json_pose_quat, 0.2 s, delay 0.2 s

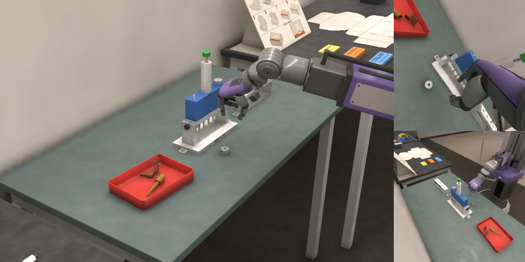R 656 250 119, 13 -25 -96, 95 30 5, 19, tips 15 21 122, 15 73 123, 6 36 86, -8 31 79, -18 32 70. Base. Camera -222 1408 824, 58 -67 -47, -75 -66 0
{"arm": {"position": [0.656, 0.250, 0.119], "rotation": [0.126, 0.586, 0.798, -0.065], "gripper": 0.019, "thumb": [0.015, 0.021, 0.122], "index": [0.015, 0.073, 0.123], "middle": [0.006, 0.036, 0.086], "ring": [-0.008, 0.031, 0.079], "little": [-0.018, 0.032, 0.070]}, "base": [0.000, 0.000, 0.000]}

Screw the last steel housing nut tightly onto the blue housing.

{"arm": {"position": [0.654, 0.283, 0.049], "rotation": [0.199, 0.518, 0.823, -0.122], "gripper": 0.018, "thumb": [0.014, 0.021, 0.122], "middle": [0.006, 0.037, 0.086], "ring": [-0.008, 0.031, 0.078], "little": [-0.017, 0.032, 0.070]}, "base": [0.000, 0.000, 0.001]}
